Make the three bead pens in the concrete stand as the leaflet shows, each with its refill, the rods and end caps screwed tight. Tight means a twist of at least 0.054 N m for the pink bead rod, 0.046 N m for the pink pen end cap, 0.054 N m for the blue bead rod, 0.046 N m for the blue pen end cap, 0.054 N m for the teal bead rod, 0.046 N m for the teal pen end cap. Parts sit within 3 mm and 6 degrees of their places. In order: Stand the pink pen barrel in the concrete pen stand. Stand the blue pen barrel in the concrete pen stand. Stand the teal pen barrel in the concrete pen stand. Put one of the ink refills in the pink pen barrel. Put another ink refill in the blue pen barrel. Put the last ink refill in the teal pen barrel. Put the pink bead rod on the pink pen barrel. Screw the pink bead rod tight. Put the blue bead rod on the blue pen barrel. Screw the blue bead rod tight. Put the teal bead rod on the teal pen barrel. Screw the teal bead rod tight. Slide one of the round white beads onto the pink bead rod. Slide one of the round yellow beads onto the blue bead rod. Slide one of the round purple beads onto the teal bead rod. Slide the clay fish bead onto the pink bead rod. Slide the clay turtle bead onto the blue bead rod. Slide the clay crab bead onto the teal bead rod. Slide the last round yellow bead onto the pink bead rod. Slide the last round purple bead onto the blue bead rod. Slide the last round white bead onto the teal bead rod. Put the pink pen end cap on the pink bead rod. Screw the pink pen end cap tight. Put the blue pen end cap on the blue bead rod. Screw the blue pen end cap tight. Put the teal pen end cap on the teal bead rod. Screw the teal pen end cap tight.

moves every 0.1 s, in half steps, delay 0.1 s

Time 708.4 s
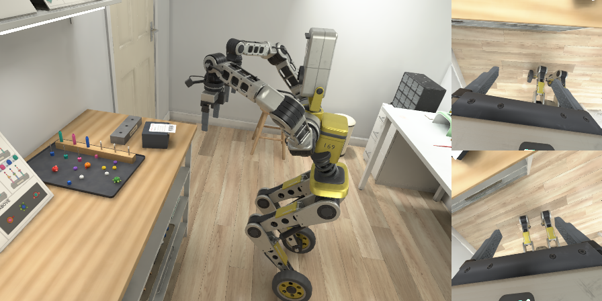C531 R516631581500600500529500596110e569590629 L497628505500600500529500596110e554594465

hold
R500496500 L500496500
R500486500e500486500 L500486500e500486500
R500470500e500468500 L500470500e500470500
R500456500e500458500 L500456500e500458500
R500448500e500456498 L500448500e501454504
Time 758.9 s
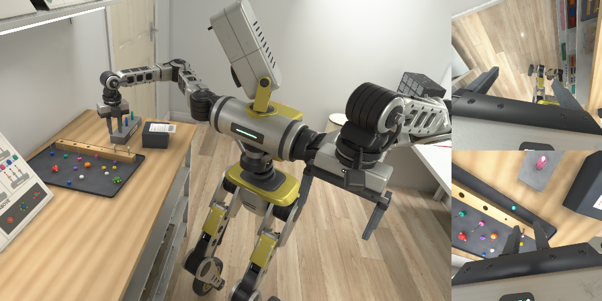C531 R403663525500600501583500556027e457605572 L557596355500600500419500558110e612562396

R503506469
R501502485
hold
hold
hold
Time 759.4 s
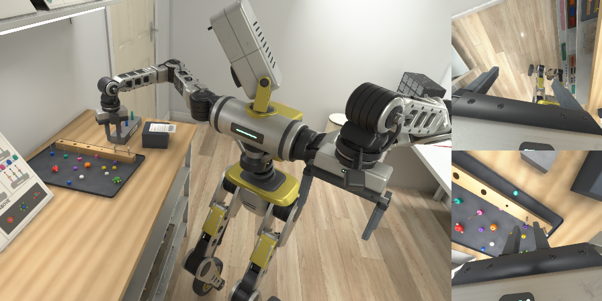C531 R403664521500600500583500556027e455605571 L557596355500600500419500558110e612562396

hold
R500510500
R500520500
R500524500
R500522500e500508502
R500520500
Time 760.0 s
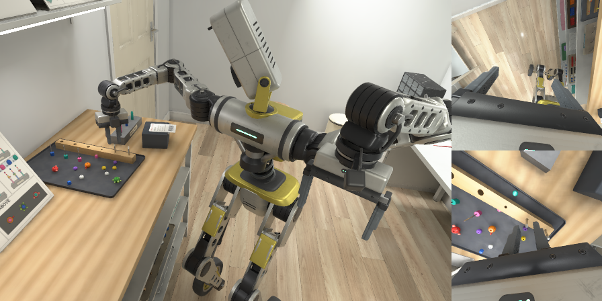C531 R403668521500600500583500556027e454605571 L557596355500600500419500558110e612561396

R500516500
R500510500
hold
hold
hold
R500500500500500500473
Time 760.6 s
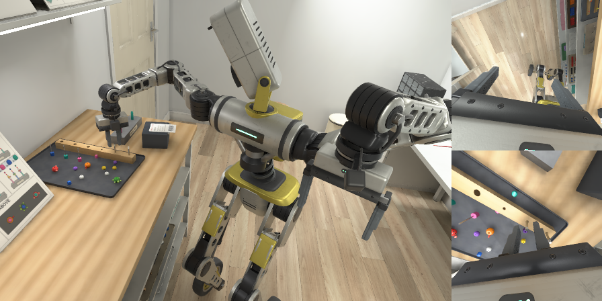C531 R403670521500600500583500556027e454606571 L557596355500600500419500558110e613561396

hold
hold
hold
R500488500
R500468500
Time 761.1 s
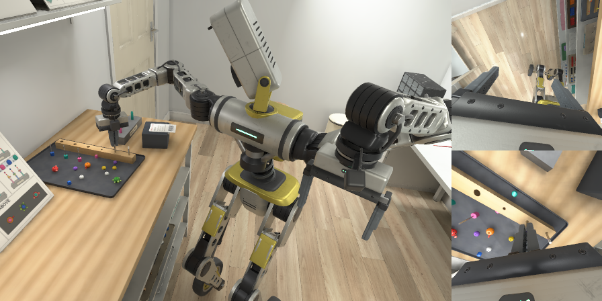C531 R403668521500600500583500556004e454606571 L557596355500600500419500558110e613561396

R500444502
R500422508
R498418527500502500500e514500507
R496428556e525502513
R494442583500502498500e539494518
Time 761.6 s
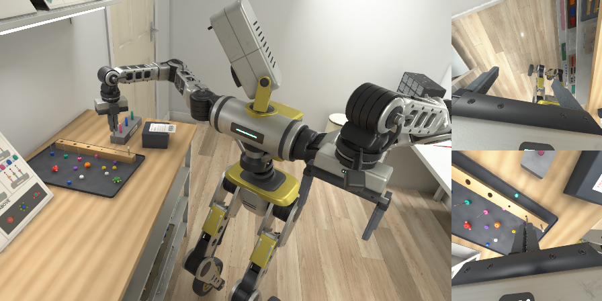C531 R403651527499600500583500555004e458605573 L557596355500600500419500558110e613561396

R493452596500502498500e542474515
R493460602502502500500e542472513
R493470604502502502500
R492486607500504502500
R492498609
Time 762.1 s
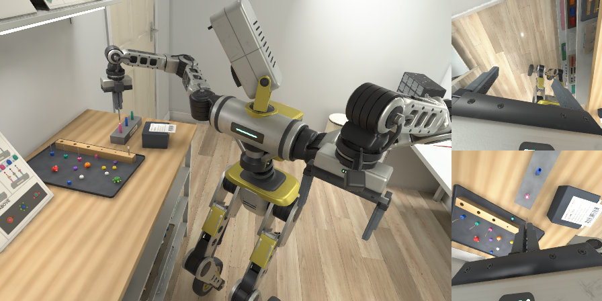C531 R401642554500600500585500553004e468601576 L557596355500600500419500558110e613561396

R494508606500502500500
R493512602502502500500
R494518581
R497526548e500514502
R498522519
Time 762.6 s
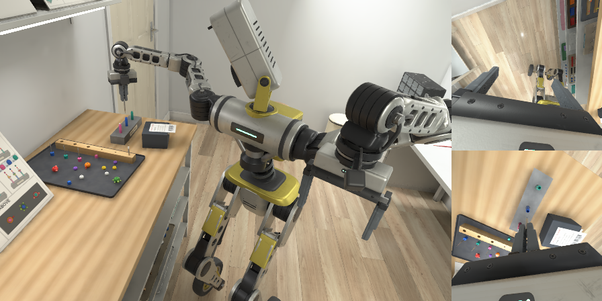C531 R400646576500600500585500552004e471602577 L557596355500600500419500558110e613561396

R499510504
R500502500
hold
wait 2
R500510498
R499520496
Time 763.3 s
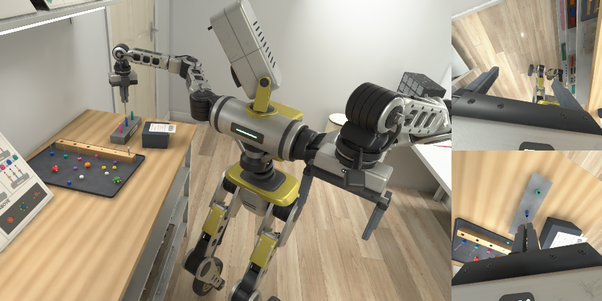C531 R399647577500600500585500552004e471603577 L557596355500600500419500558110e612561396

R500522498
R500520500
R500524500
R500530500
R500536500
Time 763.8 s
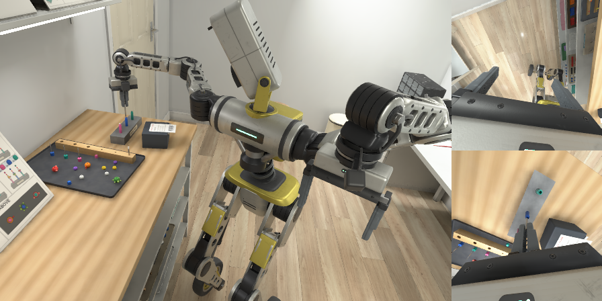C531 R399654577500600500585500552004e471604578 L557596355500600500419500558110e612561396

R500540500
R500540500
R500538500
R500530500
R500520500e502516502
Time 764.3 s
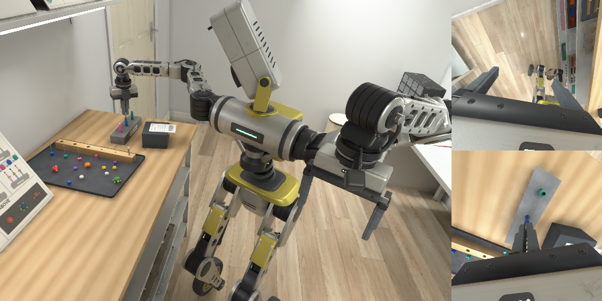C531 R399665577500600500585500552004e471607578 L557596355500600500419500558110e612561396

R500510500e498510500
hold
hold
hold
R500500500500502500523
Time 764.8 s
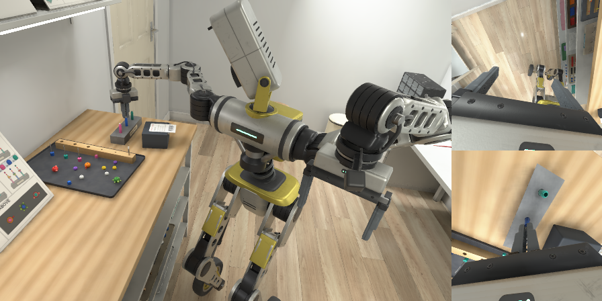C531 R399666577500600500585500552004e471608578 L557596355500600500419500558110e612561396

hold
R500500500500500500500
hold
R500498500
R500484500
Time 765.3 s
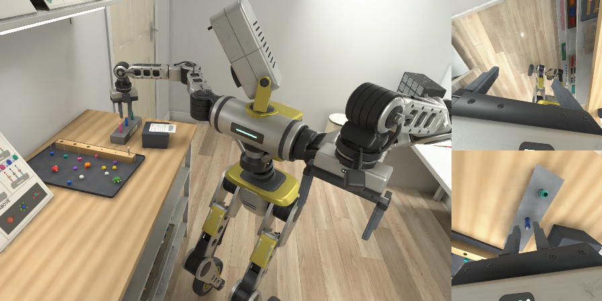C531 R399666577500600500585500552027e471608578 L557596355500600500419500558110e612561396

R503468495
R508458480
R511462460
R520480436500502500500e513498503
R528500416
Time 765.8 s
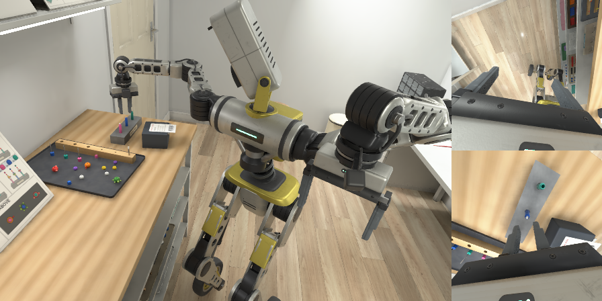C531 R401658571500600500586500552027e473605578 L557596355500600500419500558110e612561396

R530510405
R531512403498502498500
R531512403e491504498
R531512403500502500500e485508497
R531512401500502500500
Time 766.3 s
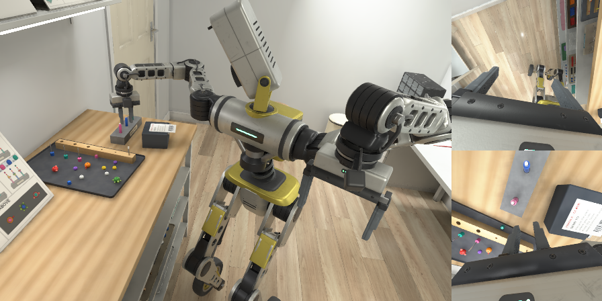C531 R409660546500600500586500550027e473606578 L557596355500600500419500558110e613561396

R531512403
R530512409498502498500
R526510416498502500500
R520508436e469506491
R513506458e475508491
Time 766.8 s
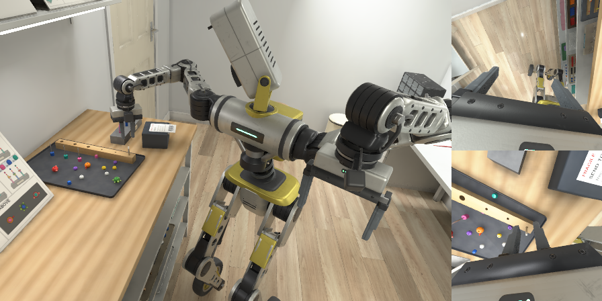C531 R417663522500600500587500549027e464606575 L557596355500600500419500558110e613561396

R506502480
R503500493
hold
hold
hold
R498510498
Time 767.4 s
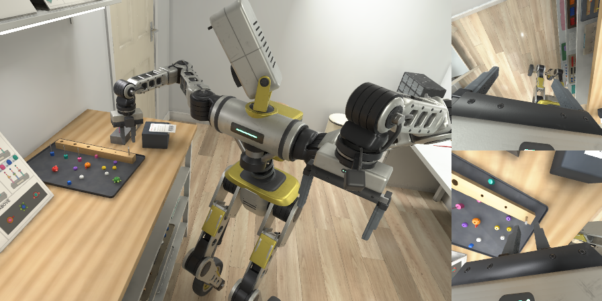C531 R418663518500600500587500549027e463606575 L557596355500600500419500558110e613561396

R498520498
R500524498
R500522500
R500520500
R500516500
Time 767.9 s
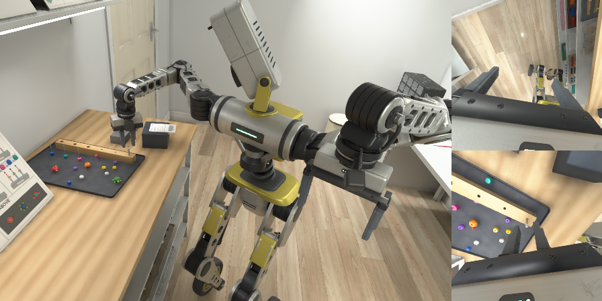C531 R418668517500600500587500549027e462606575 L557596355500600500419500558110e613561396

R500510500
hold
hold
hold
R500500500500502500473
hold
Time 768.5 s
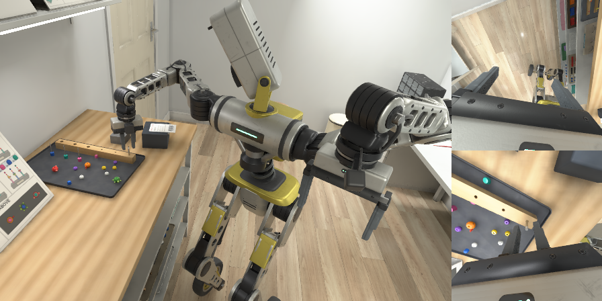C531 R418670518500600500587500548027e462606574 L557596355500600500419500558110e613561396

hold
hold
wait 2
R500490500
R500470500
R500448502e504504501
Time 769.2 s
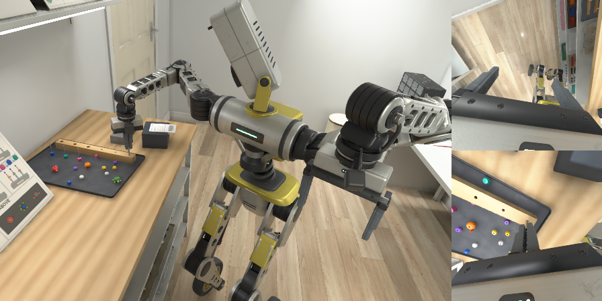C531 R418667517500600500588500548004e462606575 L557596355500600500419500558110e613561396

R499428506e504508501
R494428526
R488444554
R481466580
R479480597
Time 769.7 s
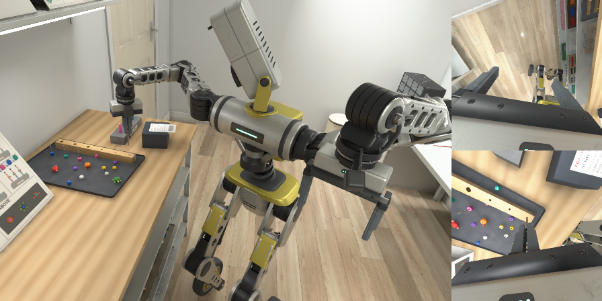C531 R416653525500600500588500548004e468606577 L557596355500600500419500558110e613561396

R479486603e546502512
R479488605502502500500e535506508
R477488606
R477488606
R477488606
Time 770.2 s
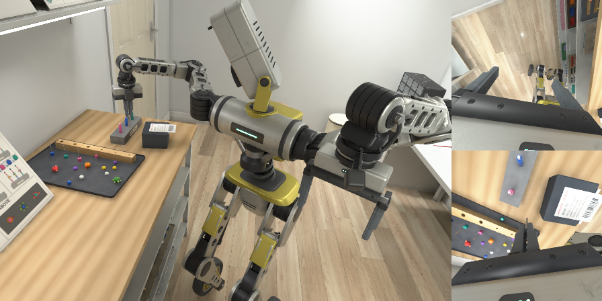C531 R410649553500600500588500547003e477606579 L557596355500600500419500558110e613561396

R477488604
R477488604502502502500
R477488604e485498497
R476490602500502500500
R477492596
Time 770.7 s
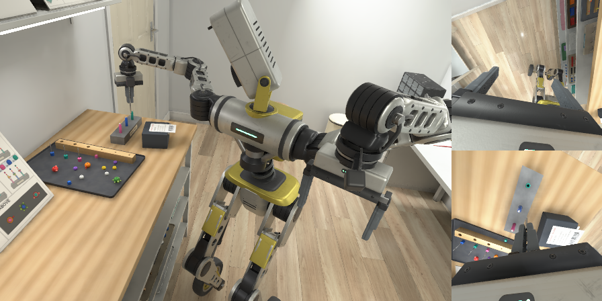C531 R405646581500600500589500547003e474604578 L557596355500600500419500558110e613561396

R482498574
R489510542
R494516518
hold
hold
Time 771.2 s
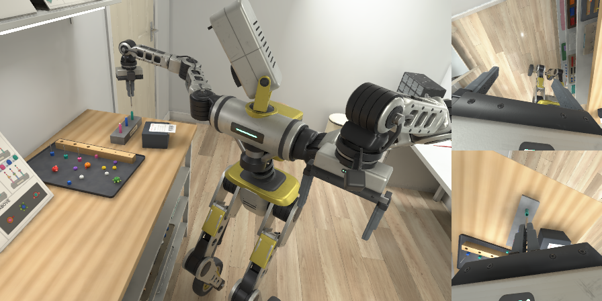C531 R402647594500600500589500546003e470604577 L557596355500600500419500558110e613561396

hold
hold
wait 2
R500510498
R501520496
R502522498
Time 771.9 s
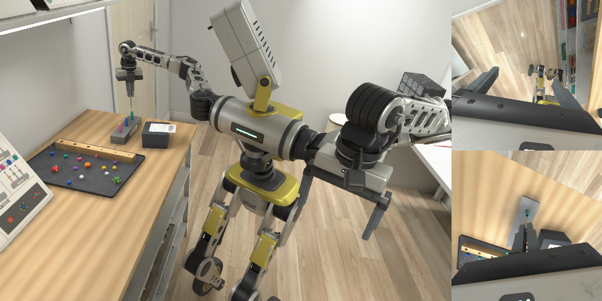C531 R401649594500600500589500546003e471605577 L557596355500600500419500558110e613561396

R500520500
R500524500
R500532500
R500538500
R500540500e502524502
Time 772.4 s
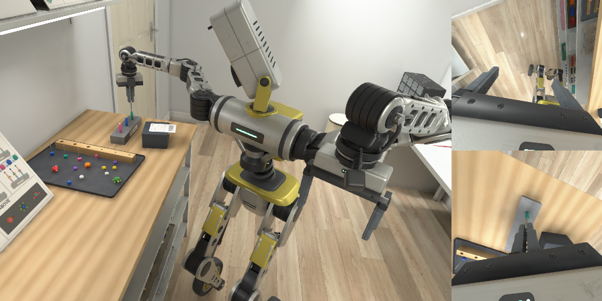C531 R401656594500600500589500546003e471607578 L557596355500600500419500558110e613561396

R500540500
R500536500
R500528500
R500522500
R500512500
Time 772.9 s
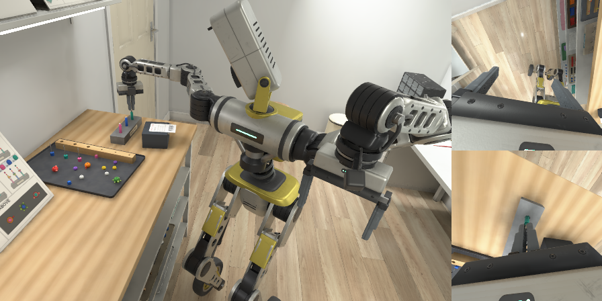C531 R401665594500600500589500546004e472612578 L557596355500600500419500558110e612562396

hold
hold
R500500500500500500523
hold
hold
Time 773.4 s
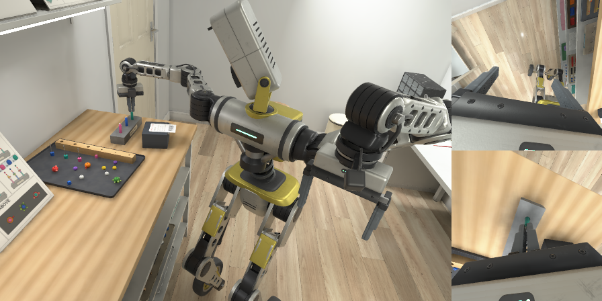C531 R401666594500600500589500546024e472612578 L557596355500600500419500558110e612562396

hold
R500496500
R500482498
R499466494
R493460477500496500500
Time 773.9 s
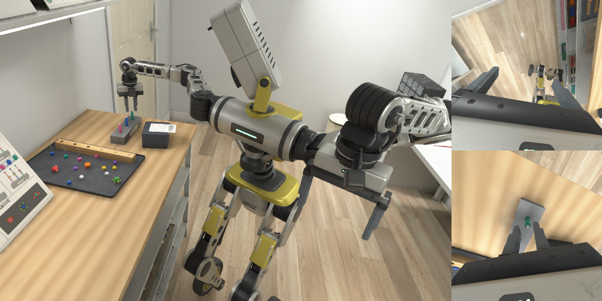C531 R401662593500600500589500546027e472610578 L557596355500600500419500558110e612562396

R484464457500490500500
R474484430500484500500e485496495
R467504409500480500500e476506493
R463514400500478500500e465508490
R463514400500478500500e458510487
